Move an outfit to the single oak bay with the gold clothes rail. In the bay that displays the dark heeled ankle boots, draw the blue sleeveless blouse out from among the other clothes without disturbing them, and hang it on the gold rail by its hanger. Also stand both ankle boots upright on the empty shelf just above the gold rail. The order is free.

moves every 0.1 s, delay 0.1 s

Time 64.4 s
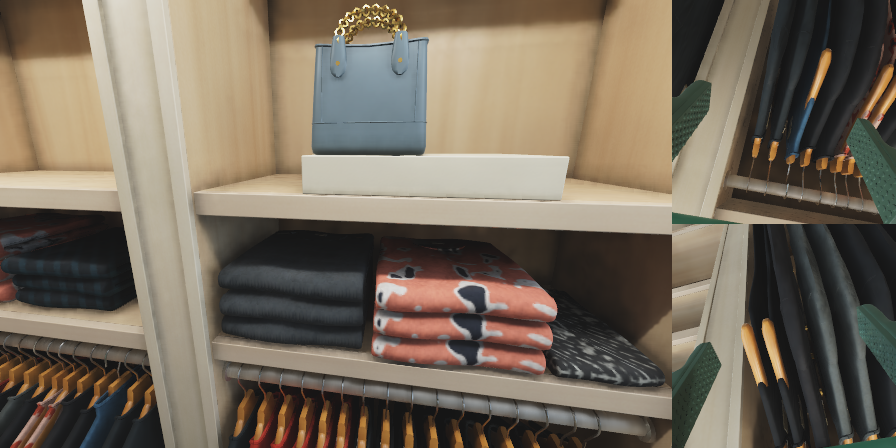C514 R573628268507593537402500518104e552625170 L388612291515574565402500522103e425630199 E510514

R500519500e500519500 L500519500e500519500
R500525500e500524499 L500525500e501524499
R500529500e500526498 L500529500e502527498
R500529500e500526498 L500529500e502527498
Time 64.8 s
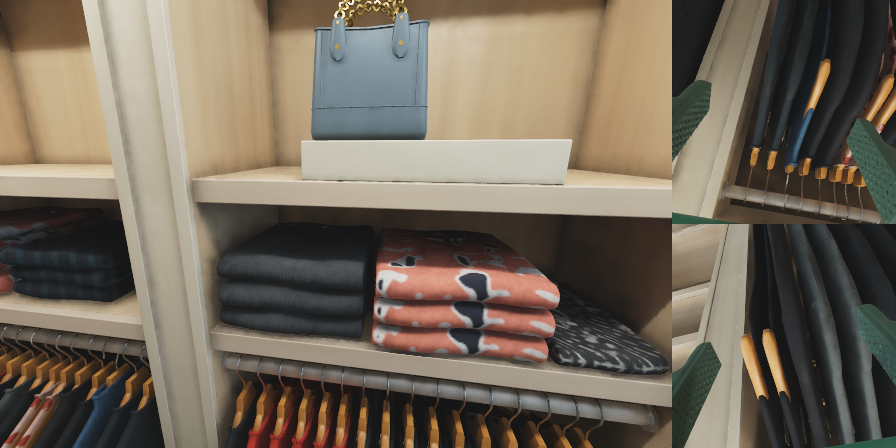C514 R573628268507593537402500518104e552626170 L388613291515574565402500522103e426631198 E510514

R500526500e500525500 L500525500e501525499
R500522500e500524501 L500522500e499523501
R500517500e501521503 L500517500e498521503
R500509500 L500509500
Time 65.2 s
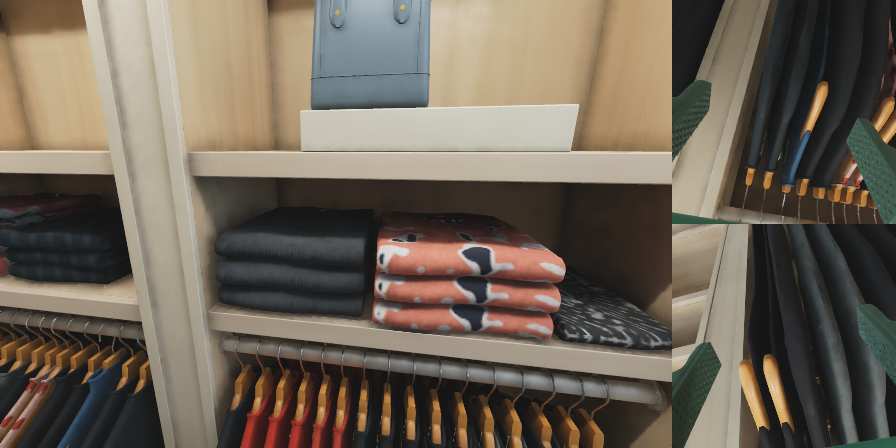C514 R573629268507593537402500518104e552626170 L388613291515574565402500522103e425631199 E510514

hold
hold
hold
hold
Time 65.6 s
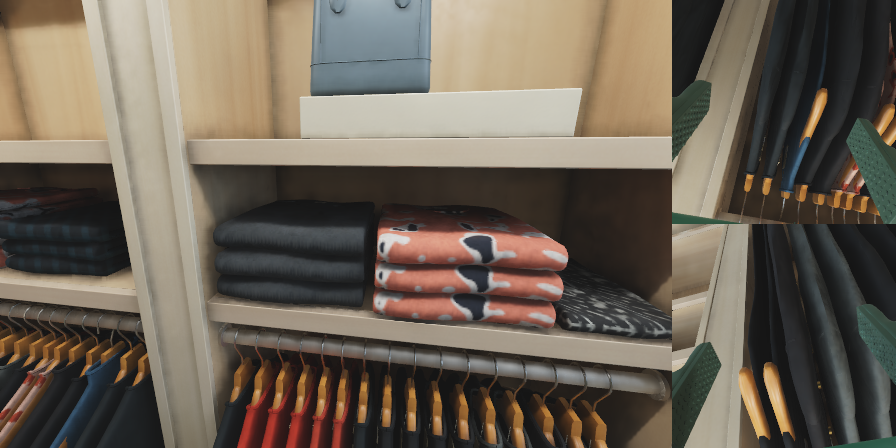C514 R573628268507593537402500518104e552625170 L388612291515574565402500522103e425630199 E510514

R500500500
E507502
E529508
E561518
E594528
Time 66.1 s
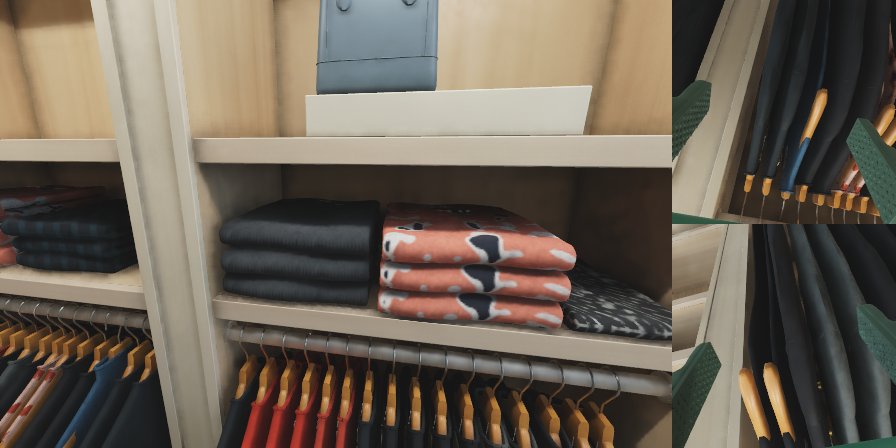C515 R576628264509593537403500524104e549625167 L392612298519574564404500528103e424630204 E513515

E618535
E628538
E620536
E596529
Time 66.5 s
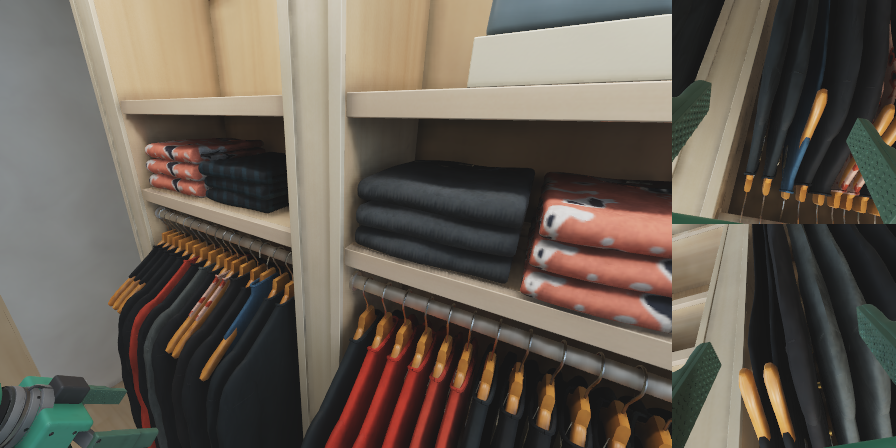C523 R585624226525593528426500567104e515621153 L439609343547574548429500570103e422626245 E541524

E561519
hold
hold
hold
